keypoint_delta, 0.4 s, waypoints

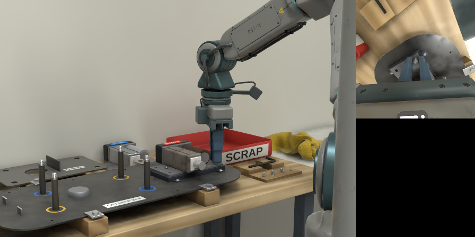R 84 328 1265, 0 100 0, 16 0 -99, 13. Camera 1192, 0 19 98, 100 0 0

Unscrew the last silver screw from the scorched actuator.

R500499501517500496483500500
